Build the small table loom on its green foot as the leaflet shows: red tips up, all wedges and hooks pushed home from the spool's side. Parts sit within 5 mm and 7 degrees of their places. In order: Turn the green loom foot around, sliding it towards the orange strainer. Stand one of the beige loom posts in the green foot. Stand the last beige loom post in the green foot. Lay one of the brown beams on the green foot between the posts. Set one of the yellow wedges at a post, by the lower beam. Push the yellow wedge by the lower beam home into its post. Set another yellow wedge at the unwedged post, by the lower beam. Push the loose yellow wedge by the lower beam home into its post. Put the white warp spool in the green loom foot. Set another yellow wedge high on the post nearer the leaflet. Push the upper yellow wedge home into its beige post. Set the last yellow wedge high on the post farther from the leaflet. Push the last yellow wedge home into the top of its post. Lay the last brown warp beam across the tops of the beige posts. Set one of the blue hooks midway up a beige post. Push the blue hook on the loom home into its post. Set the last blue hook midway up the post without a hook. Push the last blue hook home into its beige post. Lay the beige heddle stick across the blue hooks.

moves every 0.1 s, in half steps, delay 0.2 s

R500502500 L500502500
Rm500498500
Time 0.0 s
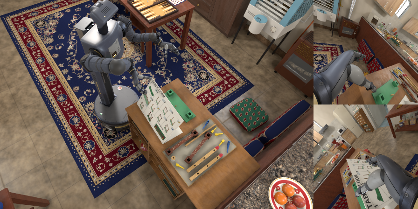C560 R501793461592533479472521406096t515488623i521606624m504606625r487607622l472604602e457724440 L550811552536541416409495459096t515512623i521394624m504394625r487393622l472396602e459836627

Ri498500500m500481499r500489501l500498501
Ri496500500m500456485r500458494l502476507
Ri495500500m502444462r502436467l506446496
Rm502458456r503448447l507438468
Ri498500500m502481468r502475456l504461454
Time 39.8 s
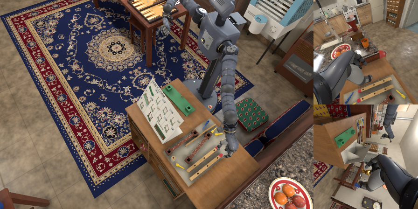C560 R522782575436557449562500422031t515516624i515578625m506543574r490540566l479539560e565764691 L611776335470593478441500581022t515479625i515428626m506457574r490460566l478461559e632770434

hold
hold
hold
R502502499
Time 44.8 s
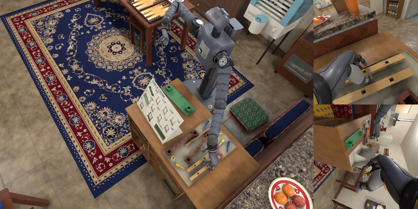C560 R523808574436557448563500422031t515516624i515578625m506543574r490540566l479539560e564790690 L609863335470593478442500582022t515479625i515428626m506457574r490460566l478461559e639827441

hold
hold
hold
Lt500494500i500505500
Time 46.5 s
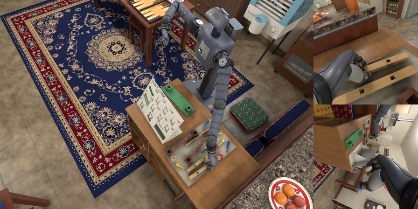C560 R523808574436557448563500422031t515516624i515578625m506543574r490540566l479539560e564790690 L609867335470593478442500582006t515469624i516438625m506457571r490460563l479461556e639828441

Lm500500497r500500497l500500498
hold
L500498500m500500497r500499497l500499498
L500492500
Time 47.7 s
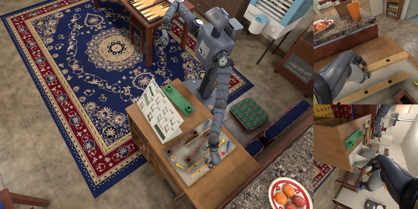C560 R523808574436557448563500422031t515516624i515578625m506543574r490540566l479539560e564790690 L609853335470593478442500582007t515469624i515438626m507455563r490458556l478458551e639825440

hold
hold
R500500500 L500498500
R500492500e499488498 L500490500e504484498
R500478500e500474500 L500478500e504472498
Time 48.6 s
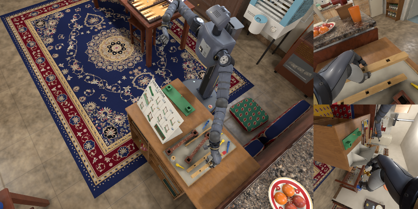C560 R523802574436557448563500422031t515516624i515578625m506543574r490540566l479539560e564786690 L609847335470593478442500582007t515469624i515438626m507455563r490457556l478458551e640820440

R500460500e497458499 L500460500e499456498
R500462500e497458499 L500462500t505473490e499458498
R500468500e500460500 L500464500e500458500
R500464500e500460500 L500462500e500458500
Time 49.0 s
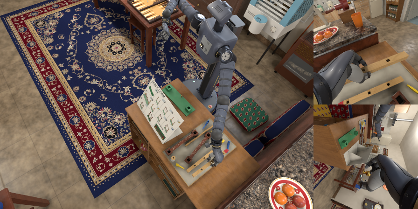C560 R523792574436557448563500422031t515516624i515578625m506543574r490540566l479539560e563777690 L609837335470593478442500582007t515469624i515438626m507455563r490457556l478458551e640811439

R501462502e499460498 L500462500e499458498
R501464502e500460500 L500464500e500460500
R500466500e499460498 L501464502e500460500
R500462500e497458499 L501460502e500458500
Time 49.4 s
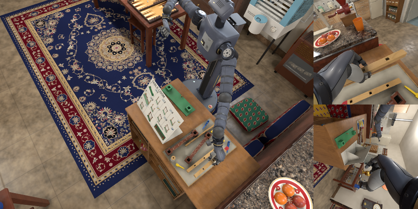C560 R523783574436557448563500422031t515516624i515578625m506543574r490540566l479539560e563768690 L609828335470593478442500582007t517469624i515438626m507455563r490457556l478458551e639802439

R500460500e497458499 L500458500e499454498
R500462500e499458498 L500462500t502474490e499456498
R500464500e500460500 L500462500e500458500
R501464502e500460500 L500462500e500458500
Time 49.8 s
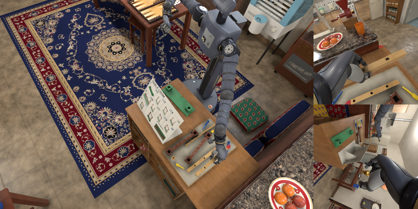C560 R523774574436557448563500422031t515516624i515578625m506543574r490540566l479539560e563759690 L609819335470593478442500582007t517469624i515438626m507455563r490457556l478458551e639793439

R501470502e500460500 L500468500e500460500
R500478500e500464500 L500478500e500464500
R500490500e500480500 L501490502e500480500
Le500494500
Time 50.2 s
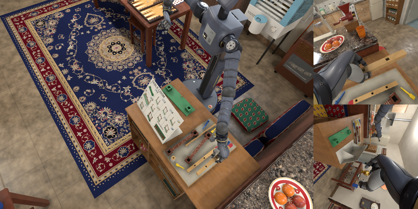C560 R523766574436557448563500422031t515516624i515578625m506543574r490540566l479539560e563750690 L609811335470593478442500582007t516469624i515438626m507455563r490457556l478458551e639784439

hold
hold
hold
L501484502497502497500
L500472504495504494500
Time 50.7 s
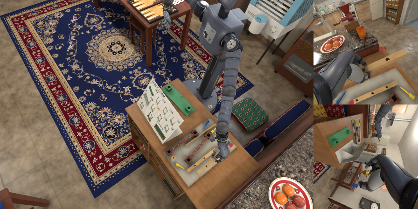C560 R523766574436557448563500422031t515516624i515578625m506543574r490540566l479539560e564748690 L609811335470593478442500582007t516469624i515438626m507455563r490457556l478458551e639782440

L500476509490512487500
L498486514485518481500
L497494523481520478500
L494496531479522477500
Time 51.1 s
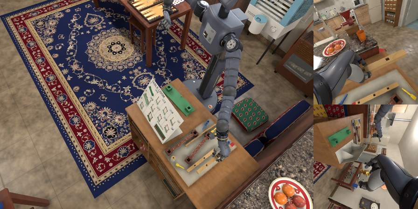C560 R523766574436557448563500422031t515516624i515578625m506543574r490540566l479539560e564748690 L609806335474593475446507584007t516469624i515438626m507455563r490457556l478458551e642784440

L494500540479520477500
L493502547481520478500
L489504558481520478500
L486504567479518477500t501474489e558528527
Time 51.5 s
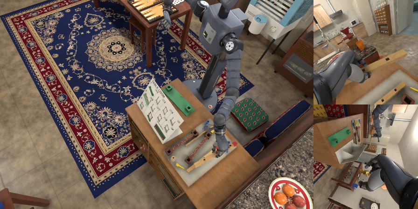C560 R523766574436557448563500422031t515516624i515578625m506543574r490540566l479539560e564748690 L609805342486592464463529588007t516469624i515438626m507455563r490457556l478458551e651793445

L486506576479518477500
L485506584479518477500
L483506593480518476500
L481508599480518476500e548516529
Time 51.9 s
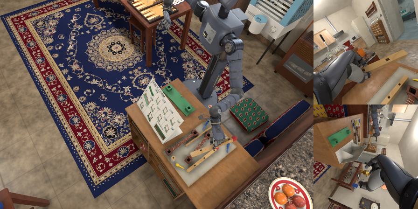C560 R523766574436557448563500422031t515516624i515578625m506543574r490540566l479539560e564748690 L606806356496587451483548586007t515469624i515438626m507455563r490457556l478458551e664800451

L480508601480518476500e545510528
L479510604481518478500e537508525
L479508604483518477500e532506523
L476510603483518477500e523506518
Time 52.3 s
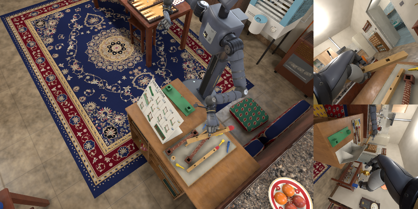C560 R523766574436557448563500422031t515516624i515578625m506543574r490540566l479539560e564748690 L603806377503578438505562578007t515469624i515438626m507455563r490457556l478458551e675805459

L475508601484518479500e517504514
L475508601484516479500e512504512
L473508602484518479500e505506511
L472508603484518479500e498510510
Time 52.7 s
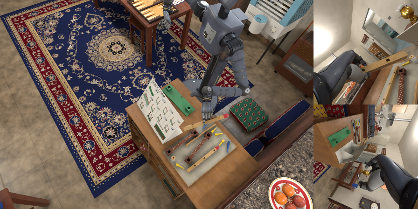C560 R523766574436557448563500422031t515516624i515578625m506543574r490540566l479539560e564748690 L598808400506568427526569567007t515469624i515438626m507455563r490457556l478458551e681807464

L472508603484518479500e493512510
L471508601486520478500e487514510
L470508599485520476500e483518512
L467506598485522476500e478522514
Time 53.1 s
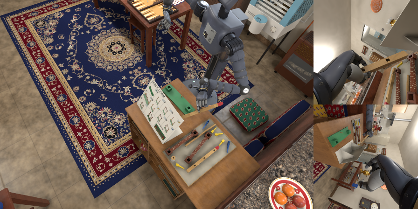C560 R523766574436557448563500422031t515516624i515578625m506543574r490540566l479539560e564748690 L592808422505558419546571553007t515469624i515438626m507455563r490457556l478458551e681809467

L463506598486522478500e475524518
L463506598486524478500e471524519
L462504596484526479500e471524519
L461504594486526478500e470524520
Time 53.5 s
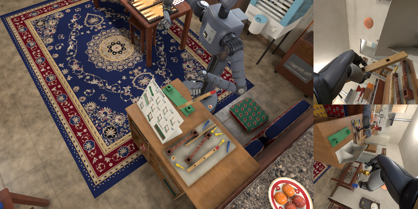C560 R523766574436557448563500422031t515516624i515578625m506543574r490540566l479539560e564748690 L585809444501548412565566537007t515469624i515438626m507455563r490457556l478458551e678814471

L460504591486526478500e467522519
L460504586486528478500e468520517
L459504580487528480500e469518514
L460502577488530479500e468514512
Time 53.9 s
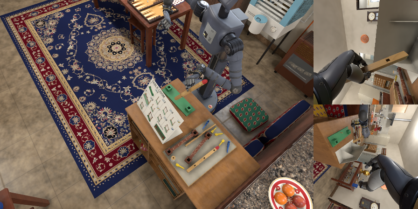C560 R523766574436557448563500422031t515516624i515578625m506543574r490540566l479539560e564748690 L577809465490539408580557516007t515469624i515438626m507455563r490457556l478458551e672819476

L460504573488530479500e469512509
L461504570489530481500e468510506
L463504565490530483500
L465504559490532483500
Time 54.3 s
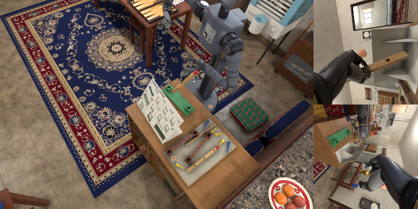C560 R523766574436557448563500422031t515516624i515578625m506543574r490540566l479539560e564748690 L568809483476533409590544492007t515469624i516438626m507455563r490457556l478458551e665822480

L467504552492532482500
L469504547493532484500
L471506542493532484500
L474508534493532484500t503474490
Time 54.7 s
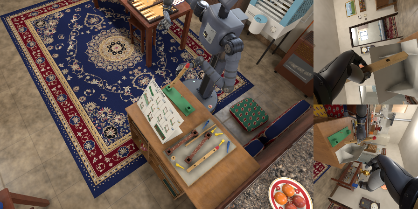C560 R523766574436557448563500422031t515516624i515578625m506543574r490540566l479539560e564748690 L559809496459531414590530468007t515469624i516438626m507455563r490457556l478458551e659824480

L477510528493534485500e476478456
L479512521493534485500
L481514511493534485500
L483518506493532485500
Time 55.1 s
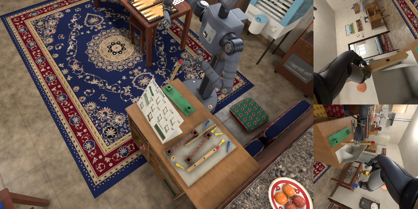C560 R523766574436557448563500422031t515516624i515578625m506543574r490540566l479539560e564748690 L553811505443532424582516445007t515469624i516438626m507455563r490457556l478458551e654821474

L484524498496530486500
L485528491497528488500
L487528486497518493500
L491526489
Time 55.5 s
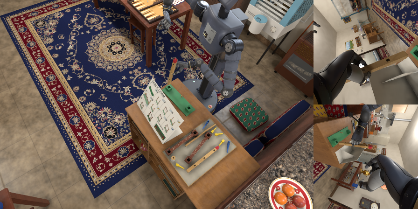C560 R523766574436557448563500422031t515516624i515578625m506543574r490540566l479539560e564748690 L548815507430535438567505426007t516469624i516438626m507455563r490457556l478458551e652813462

L495516494
hold
L500502500
R500502500
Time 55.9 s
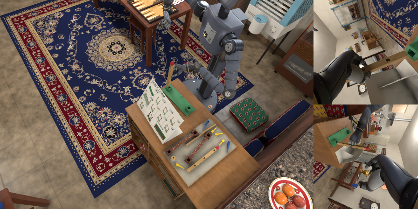C560 R523766574436557448563500422031t515516624i515578625m506543574r490540566l479539560e564748690 L546819505426537443561502421007t516469624i516438626m507455563r490457556l478458551e652809458

hold
hold
L509512500
L517522499
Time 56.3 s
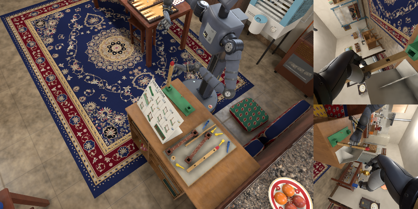C560 R522766574436557448563500422031t515516624i515578625m506543574r490540566l479539560e564748690 L545819505426537443561502421007t516469624i516438626m507455563r490457556l478458551e652809458

L513516501
L504506500
hold
hold
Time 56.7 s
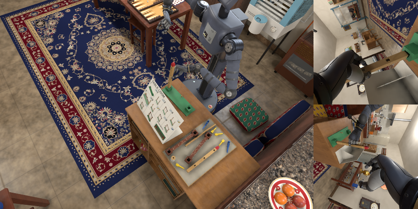C560 R523766574436557448563500422031t515516624i515578625m506543574r490540566l479539560e564748690 L548822505426537443561502421007t516469624i516438626m507455563r490457556l478458551e655810459

hold
hold
L502502499
L502506499
L500508500
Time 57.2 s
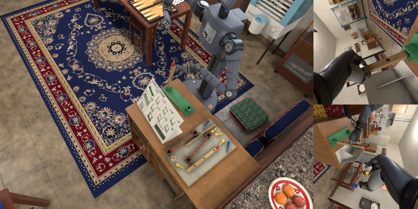C560 R522766574436557448563500422031t515516624i515578625m506543574r490540566l479539560e564748690 L548822505426537443561502421007t516469624i516438626m507455563r490457556l478458551e655810459

L500510500
L501510502
L501510502
hold
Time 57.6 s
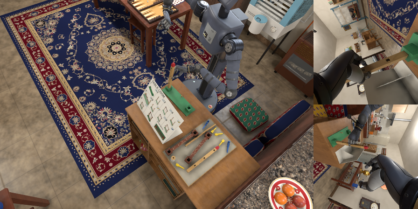C560 R522766574436557448563500422031t515516624i515578625m506543574r490540566l479539560e564748690 L548823505426537443561502421007t516469624i516438626m507455563r490457556l478458551e656810459

hold
hold
L500514500499500498500
L498526501499502498500
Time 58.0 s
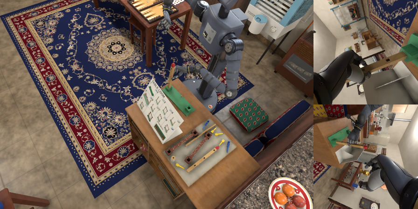C560 R522766574436557448563500422031t515516624i515578625m506543574r490540566l479539560e564748690 L548824505426537443561502421007t516469624i516438626m507455563r490457556l478458551e656810459

L496530502499502498500
L498530501499502498500
L500528500499502498500
L500522500
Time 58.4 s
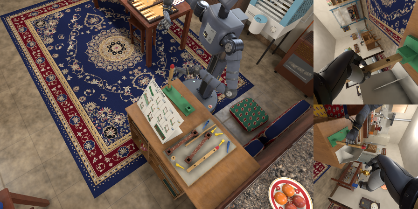C560 R523766574436557448563500422031t515516624i515578625m506543574r490540566l479539560e564748690 L547829505426537444561500420007t515469624i516438626m507455563r490457556l478458551e657811460

L500512500
hold
hold
hold
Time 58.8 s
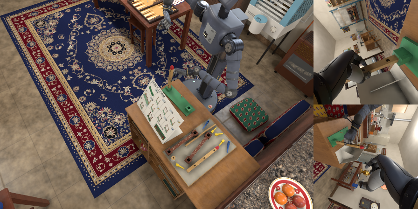C560 R523765574436557448563500422031t515516624i515578625m506543574r490540566l479539560e564748690 L547832506426537444560500420007t515469624i515438626m507455563r490457556l478458551e657812461

L500508500t502487496i502514495
Lt501500500i500501500
L502506499t500502500i500499500
Lt501502500i500497500
Lt501503500i500496500
Lt501507500i500492500m500500502r500501502l500501501
Lm500503504r500503503l501503503
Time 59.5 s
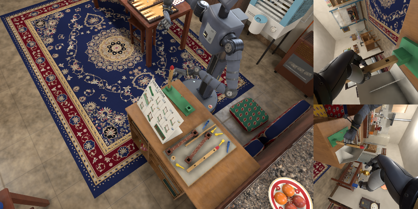C560 R523766574436557448563500422031t515516624i515578625m506543574r490540566l479539560e564748690 L547833506426537444560500420011t514471624i515436626m507455563r490457556l478458551e658812461

Lm500502507r500501505l500502504
Lm500502508r500501503l501502506
Lm500500506r500499505
Lm500499505r500501505l501500504
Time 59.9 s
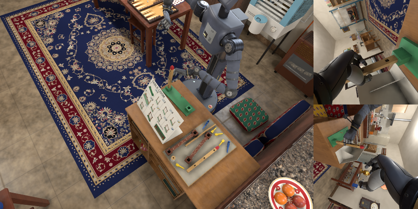C560 R523766574436557448563500422031t515516624i515578625m506543574r490540566l479539560e564748690 L547833506426538444560500420020t515478624i515428626m507457567r490459559l478460553e658812461

Lm500500502r500501505
Lm500499502l500500502
hold
hold
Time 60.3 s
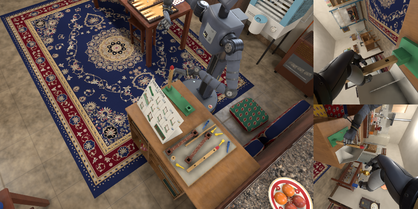C560 R523766574436557448563500422031t515516624i515578625m506543574r490540566l479539560e564748690 L547833505426538444560500420021t515478624i515428626m507457573r490460565l479461559e658812461

hold
hold
L507502506
L517502512
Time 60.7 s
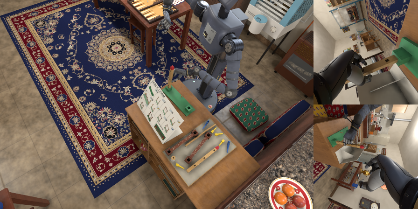C560 R523766574436557448563500422031t515516624i515578625m506543574r490540566l479539560e564748690 L547833505426538444560500420021t515478624i515428626m507456574r490460566l478461560e658812461

L528502523e511502504
L535502528
L543504531
L548504533501498502500
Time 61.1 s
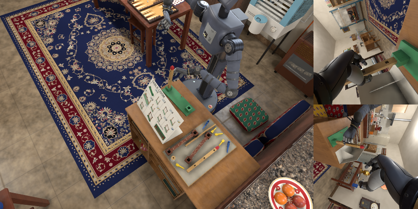C560 R522766574436557448563500422031t515516624i515578625m506543574r490540566l479539560e564748690 L551833508426538444560500420021t515478624i515428626m507456574r490460566l478461560e659812462

L546502525507490506500
L542502512513482509500
L534504498517478514500
L527506486521474517500
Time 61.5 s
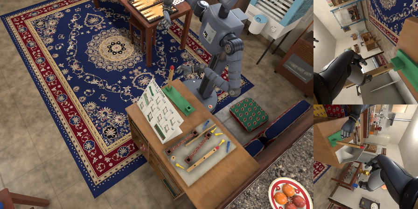C560 R522766574436557448563500422031t515516624i515578625m506543574r490540566l479539560e564748690 L561833515427538443563503422021t515478624i515428626m507456574r490460566l478461560e667814467

L523506472521472517500e537500525
L523506463520474515500
L521506453520474515500
L519508445523472516500
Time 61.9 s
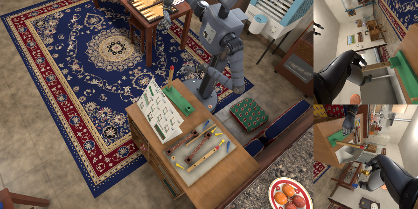C560 R523765574436557448563500422031t515516624i515578625m506543574r490540566l479539560e564748690 L567833511434539435575521437021t515478624i515428626m507456574r490460566l478461560e678816474

L520508438523472516500
L521508434520474515500
L520508427520474515500
L519508421521472517500e515480484
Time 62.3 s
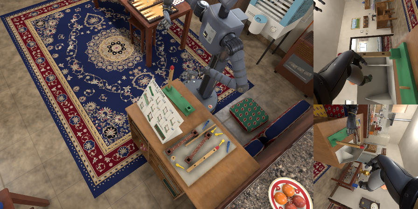C560 R523766574436557448563500422031t515516624i515578625m506543574r490540566l479539560e564748690 L572835499443543430582540458021t515478624i515428626m507456574r490460566l478461560e684813476

L520508417521472517500e513480481
L518508413520472515500e513480481
L520508412522474514500
L519508410523474516500
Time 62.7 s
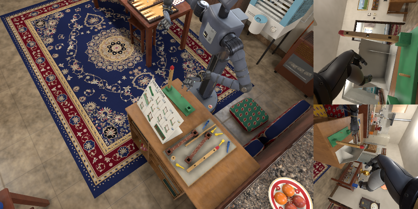C560 R523766574436557448563500422031t515516624i515578625m506543574r490540566l479539560e564748690 L577836482452548426582555482021t515478624i515428626m507456574r490460566l478461560e688809472

L519508406520472515500
L518508404520472515500
L520508403520472515500
L520508403520472515500e504480479
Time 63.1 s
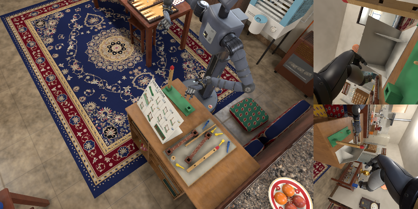C560 R523766574436557448563500422031t515516624i515578625m506543574r490540566l479539560e564748690 L582838462461555426576565509021t515478624i515428626m507456574r490460566l478461560e691804469

L520508403521474517500
L517506402521474517500
L519508401522472514500
L519508401522472514500e495486485
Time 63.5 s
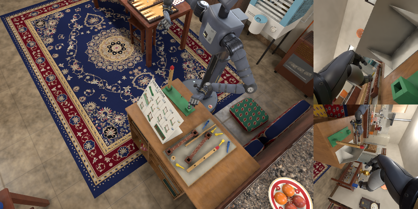C560 R523766574436557448563500422031t515516624i515578625m506543574r490540566l479539560e564748690 L586839440468563429563570534021t515478624i515428626m507456574r490460566l478461560e692800465

L518506404520474515500e493488484
L518506404520474515500e491492484
L520510403520472515500e489494485
L520508403520472515500
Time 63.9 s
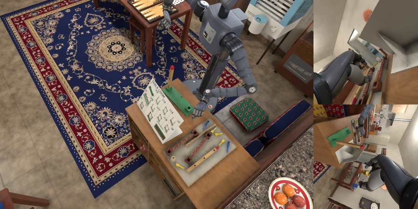C560 R523765574436557448563500422031t515516624i515578625m506543574r490540566l479539560e564748690 L591841418475571434545569557021t515478624i515428626m507456574r490460566l478461560e691798462

L519508406520474515500
L519508410522474514500
L518508413522474514500e474498481
L516508414520474515500e470496478
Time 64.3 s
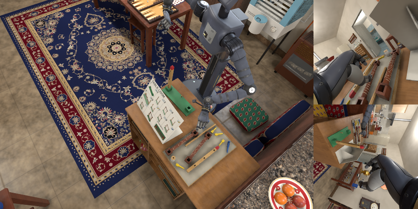C560 R523766574436557448563500422031t515516624i515578625m506543574r490540566l479539560e564748690 L595843397478578441523562575021t515478624i515428626m507456574r490460566l478461560e687798460

L518508417521474517500e467498480
L517510420521472517500e463500481
L515510425520472515500
L515510432522474514500
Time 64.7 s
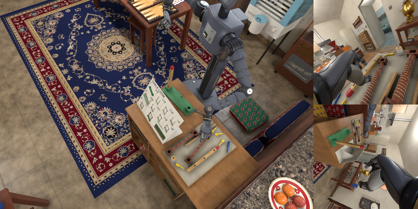C560 R523766574436557448563500422031t515516624i515578625m506543574r490540566l479539560e564748690 L599844378479585451500550587021t515478624i515428626m507456574r490460566l478461560e681799456

L513510437522474514500
L511512442520474515500
L512514449520474515500
L511514456520474515500
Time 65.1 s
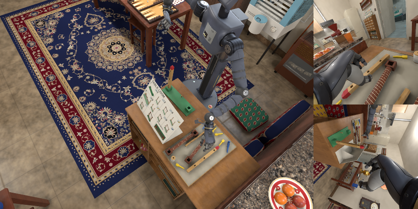C560 R523766574436557448563500422031t515516624i515578625m506543574r490540566l479539560e564748690 L602846363478589461476534591021t515478624i515428626m507456574r490460566l478461560e670799453

L510516463520472515500
L508518470520472515500
L505522476519476513500
L503528483517480512500
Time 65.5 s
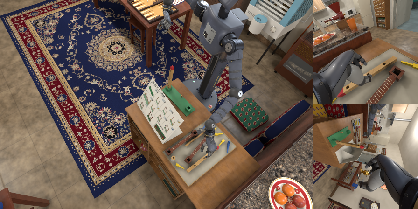C560 R523766574436557448563500422031t515516624i515578625m506543574r490540566l479539560e564748690 L604850353474592471455515588021t515478624i515428626m507456574r490460566l478461560e658799450

L502530490510488507500
L502528495
L500518500
L500508500
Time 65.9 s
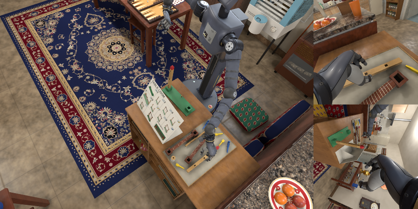C560 R522766574436557448563500422031t515516624i515578625m506543574r490540566l479539560e564748690 L605855349469593478442500581021t515478624i515428626m507456574r490460566l478461560e648798448

L502502499500500500500
hold
hold
L499502498
